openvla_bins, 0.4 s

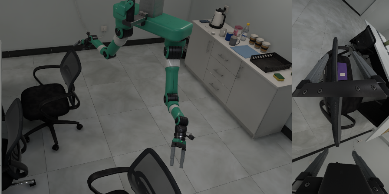R -594 -444 2371, -67 14 73, -74 -25 -63, 80. L 168 371 1453, -15 94 -30, -65 -32 -69, 80. Camera 2063, 10 -79 -61

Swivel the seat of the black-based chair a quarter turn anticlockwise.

done
